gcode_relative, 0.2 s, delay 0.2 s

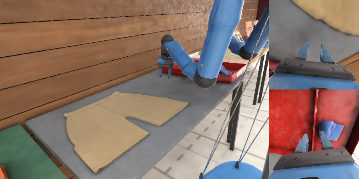R 564 -400 129, 18 -9 -98, -86 -51 -11, 42. L 493 171 123, 20 -5 -98, 71 69 11, 42. Base. Camera -341 856 458, 82 -45 -36, -51 -86 -8

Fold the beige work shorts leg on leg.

T1 G91 G1 X15.0 Y-1.3 Z-3.4 A-0.1 B1.8 C3.6 S42.2
T2 G91 G1 X-19.3 Y-39.2 Z-1.8 A-1.4 B0.2 C-0.8 S42.0
